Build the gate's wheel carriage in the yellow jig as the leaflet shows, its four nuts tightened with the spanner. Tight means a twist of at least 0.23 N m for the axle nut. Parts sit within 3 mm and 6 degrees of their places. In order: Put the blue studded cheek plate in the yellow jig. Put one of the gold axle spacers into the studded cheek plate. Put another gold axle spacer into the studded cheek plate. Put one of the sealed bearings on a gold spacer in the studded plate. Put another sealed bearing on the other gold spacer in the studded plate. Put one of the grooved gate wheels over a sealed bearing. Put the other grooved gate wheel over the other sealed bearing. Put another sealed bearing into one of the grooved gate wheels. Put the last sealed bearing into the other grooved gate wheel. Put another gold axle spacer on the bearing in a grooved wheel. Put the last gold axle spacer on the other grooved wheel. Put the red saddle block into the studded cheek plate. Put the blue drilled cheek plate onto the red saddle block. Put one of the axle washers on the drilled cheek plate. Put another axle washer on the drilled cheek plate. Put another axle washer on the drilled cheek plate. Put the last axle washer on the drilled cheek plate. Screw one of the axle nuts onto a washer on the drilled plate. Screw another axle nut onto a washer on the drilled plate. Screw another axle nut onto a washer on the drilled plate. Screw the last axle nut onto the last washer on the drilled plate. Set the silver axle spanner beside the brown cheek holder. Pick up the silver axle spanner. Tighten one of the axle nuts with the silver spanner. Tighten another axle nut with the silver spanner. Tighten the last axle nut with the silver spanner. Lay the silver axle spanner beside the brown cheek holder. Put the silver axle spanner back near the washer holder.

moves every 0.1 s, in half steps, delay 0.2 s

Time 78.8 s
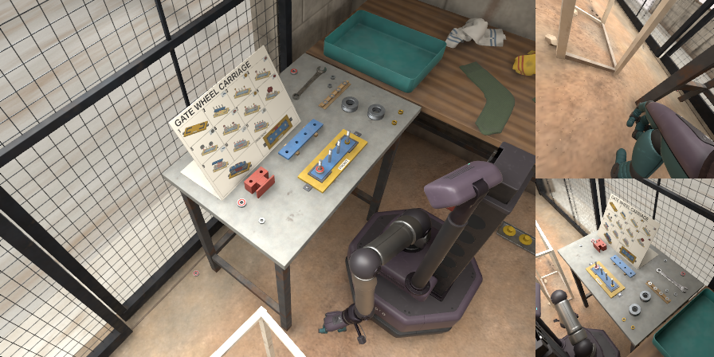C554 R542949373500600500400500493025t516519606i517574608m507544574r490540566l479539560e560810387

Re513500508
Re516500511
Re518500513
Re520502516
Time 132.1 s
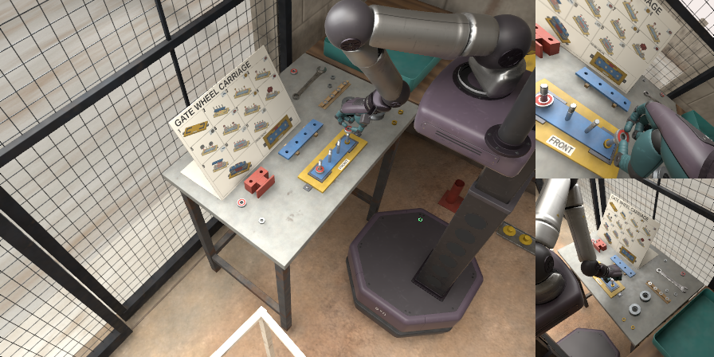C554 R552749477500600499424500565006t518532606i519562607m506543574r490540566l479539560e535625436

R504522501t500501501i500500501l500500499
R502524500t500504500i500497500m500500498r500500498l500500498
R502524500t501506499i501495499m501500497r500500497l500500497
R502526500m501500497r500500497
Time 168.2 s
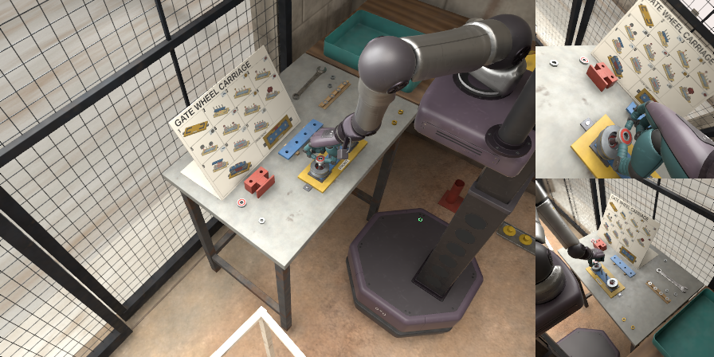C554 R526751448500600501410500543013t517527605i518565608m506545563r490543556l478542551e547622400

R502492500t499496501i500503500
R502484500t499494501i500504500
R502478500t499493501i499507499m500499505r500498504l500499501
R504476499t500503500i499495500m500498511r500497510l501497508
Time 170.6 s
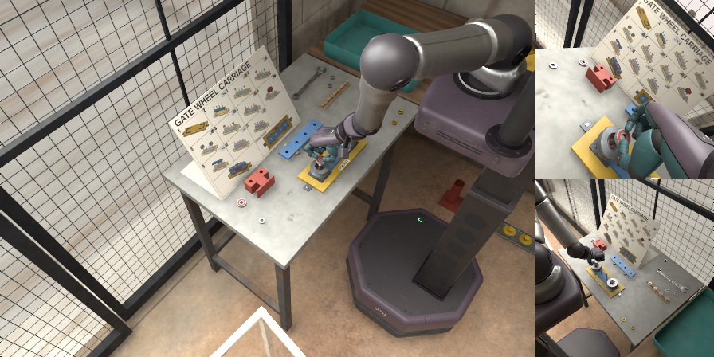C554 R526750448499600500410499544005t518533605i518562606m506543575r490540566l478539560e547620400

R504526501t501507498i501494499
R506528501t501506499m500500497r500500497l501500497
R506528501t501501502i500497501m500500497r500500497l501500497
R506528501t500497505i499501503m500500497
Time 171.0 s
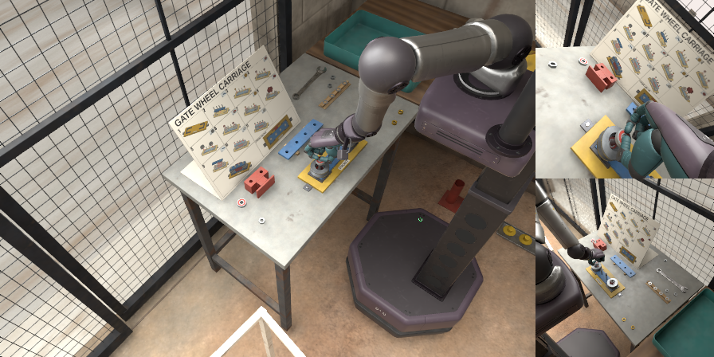C554 R526752448499600500410499544000t518540601i519557603m506543572r490540563l479539557e546622400

R506530501t500495505m500500497r500500497l500500498
R506536501t500494506i499503504m500500497l500501498
R500500502500500500500t500493507i499504504r500501499
Rm500501499r500502500l500501500
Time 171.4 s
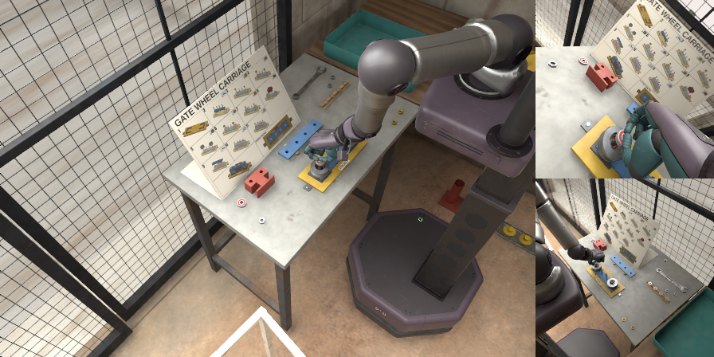C554 R526753448498600500410498544000t518541599i519556603m507543568r490540560l479539554e546623400

Rm500500501
Rr499501501l500500501
Rl500500501
Rm500500501
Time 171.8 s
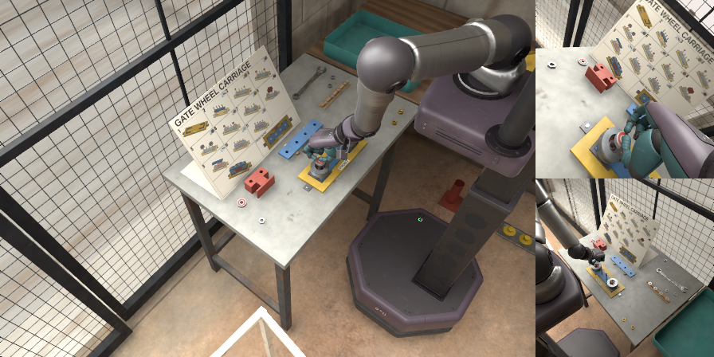C554 R525752448498600500410498544000t517539601i518560606m507544567r490541559l479540554e546622400

Rt500492505i500502501m500500506r500499506l500499505
R506510499t500490506
R506516499t500489506m500500505
R506520499t500489506
R508524499t500488507
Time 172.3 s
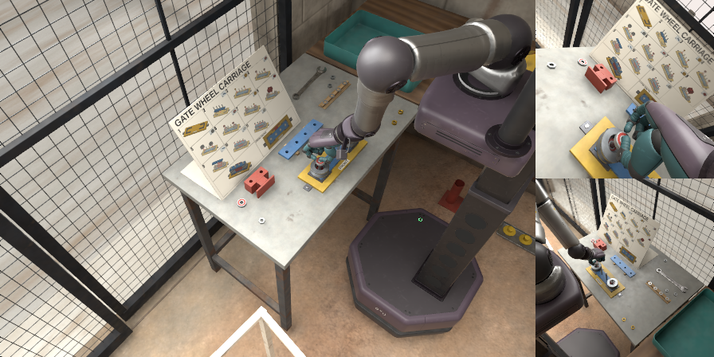C554 R525752448498600500410498544000t518538602i518561607m507543571r490541563l478540557e546622400

R508526499t500488508
R509530497500500498500t500487510
R509532497t500486511
R509536497t500485512
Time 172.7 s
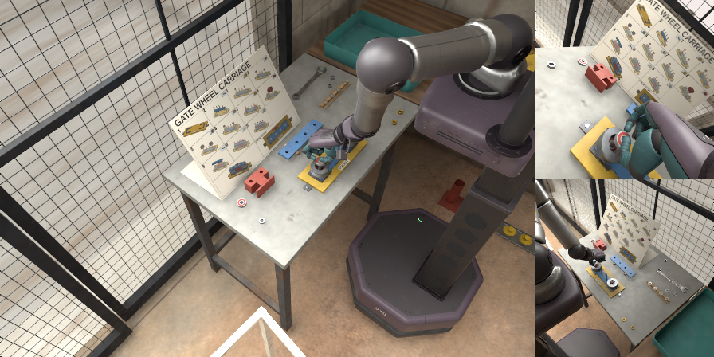C554 R525752448498600500410498544001t518537599i518562608m507543574r490540566l478539559e546623401

R508540499500498498500t500483513
R508544499t500482514i499499500
R508546499t500482514
R498500502500500500500t500483514
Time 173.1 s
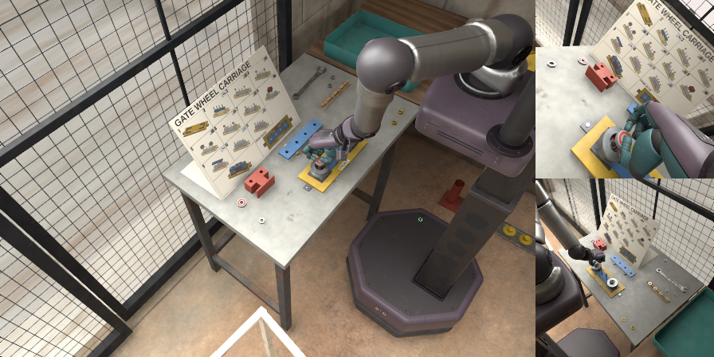C554 R526753448498600500410499544002t517537598i518563608m507543574r490540566l478539559e545623401

R497502504i500497500
Rt501485511i500496500
Rt502489506i500499500
Rt502491505
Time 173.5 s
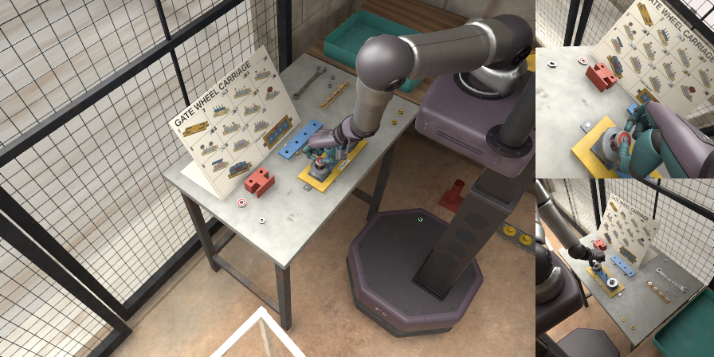C554 R525752448499600499410499544010t516528605i518562608m507543574r490540566l478539559e545622402

Rt502492504
Rt501494503
Rt501495502
Rt501497502
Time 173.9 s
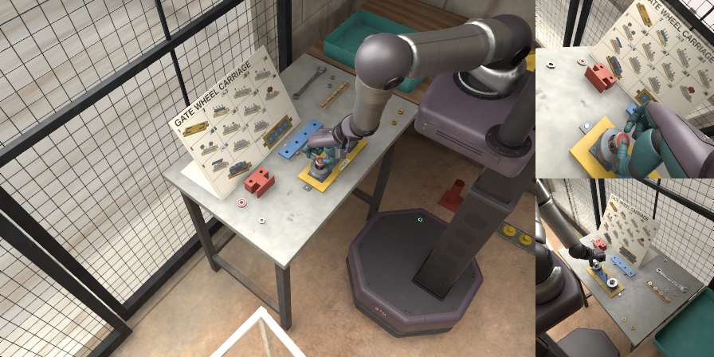C554 R525752448499600499410499544012t517525606i518561608m507543574r490540566l478539559e545622402

R507516497t501498501
R507522497
R507526497
R506530499
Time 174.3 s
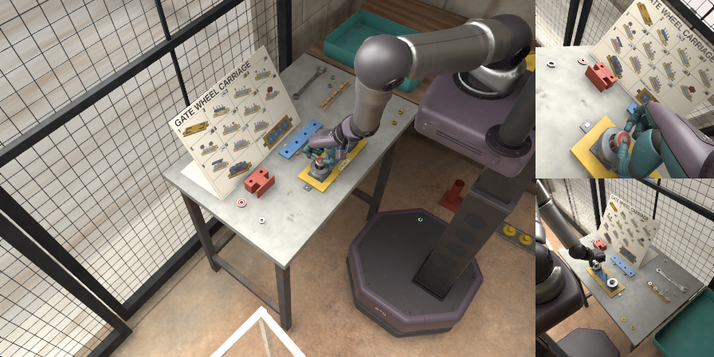C554 R525753448499600499410499544011t517526604i518562608m507543574r490540566l478539559e545623402

R506534499t501494505
R506540499t501496504
R506546499t501494505i500499499
R506552499502498498500t501495505
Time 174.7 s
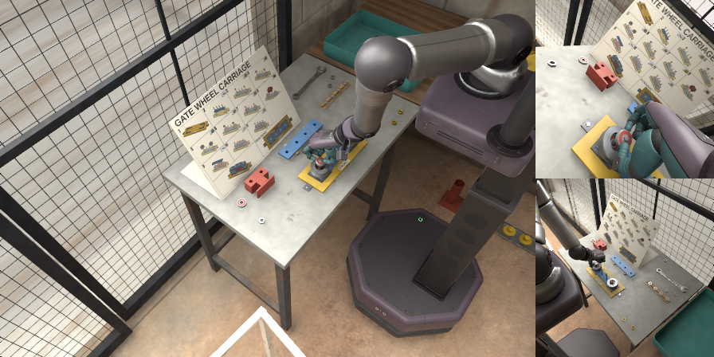C554 R526753448498600499410499544011t517527601i518563608m507543574r490540566l478539559e545623402

R506556499t502494506i501497499
R497502504500500500500t502494506
R495500503t502494506i501495500
Ri500495499
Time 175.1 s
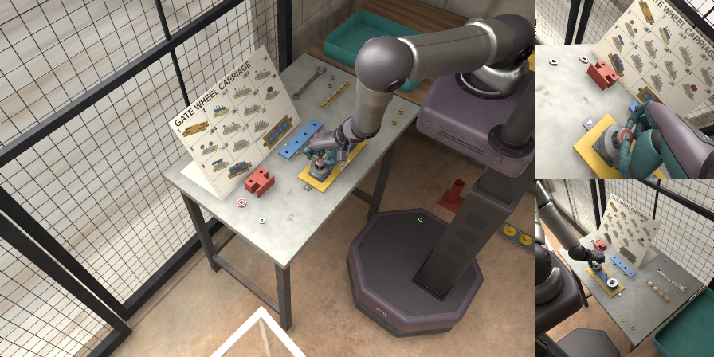C554 R526754448499600499410500544010t517530600i518565608m507543574r490540566l478539559e544624402

Ri500497500
hold
R504502499i500498499
R509486497502498500500t501497503
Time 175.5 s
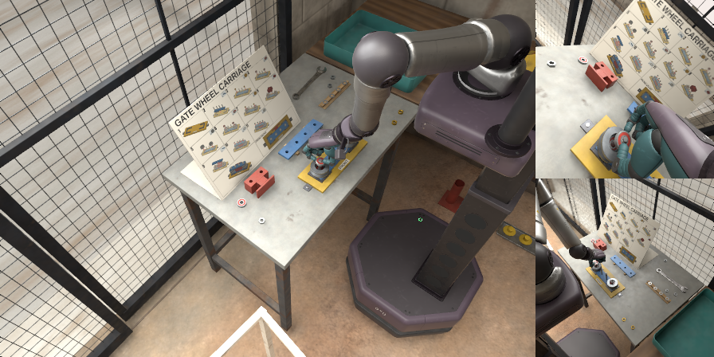C554 R525753448500600499410500544012t517526603i518561608m507543574r490540566l478539559e544622404

R513470496504498501500t500498503i500498499
R513470496t499502502i500499499
Rt499504501
Rt500504500
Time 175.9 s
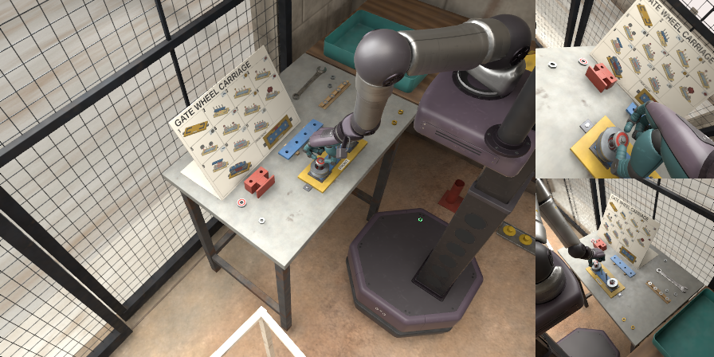C554 R526750448500600500410500544014t518524606i518561608m507543574r490540566l478539559e545620403

Rt500505500
Rt500502500
Rt500504499i500497499m500500499r500500499l501500499
Rt500502500i500501501m499500500r501500500l501500500
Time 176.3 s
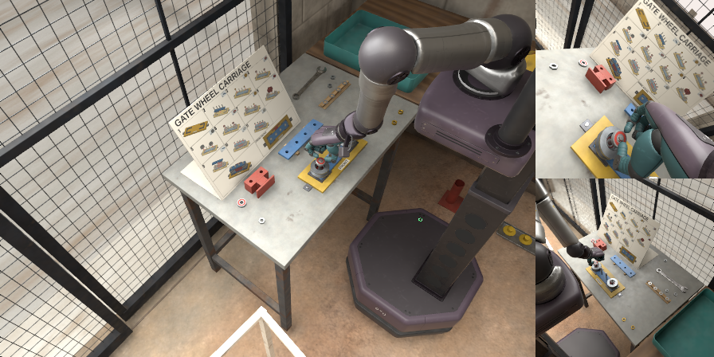C554 R527749447499600500410499544008t517529606i518561607m507543574r490540566l478539559e547618402

Rt500503499i500498499r500500499
Rt500501501i500502501m500500501r500500501
hold
hold
R502504502
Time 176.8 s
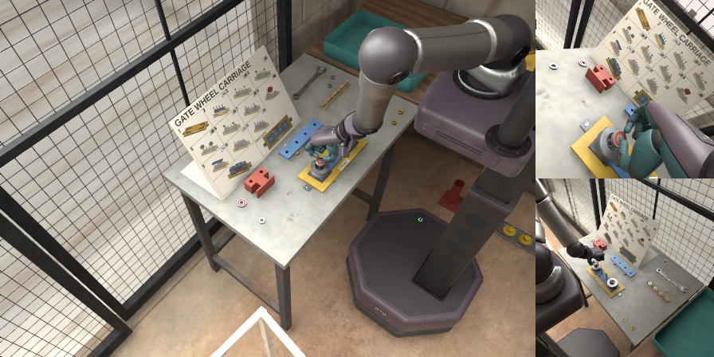C554 R527749447499600500410499544004t517533606i518560607m506543574r490540566l479539559e547618402

R502510502498500500500
hold
hold
hold
R502500500
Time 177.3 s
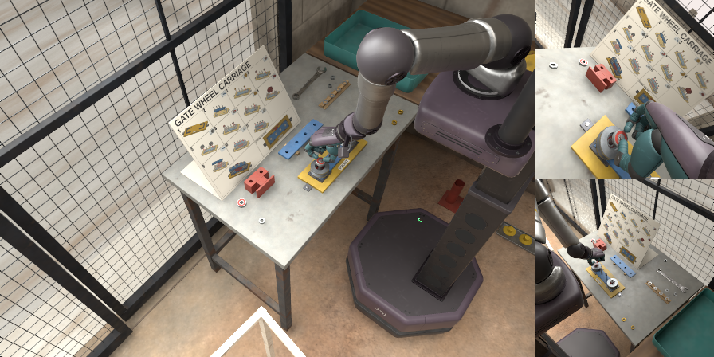C554 R527750448499600500410500544005t517532607i518561608m506543574r490540566l479539559e546619403

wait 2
R502502500
R502506500
R502510500
R502512500e500518488
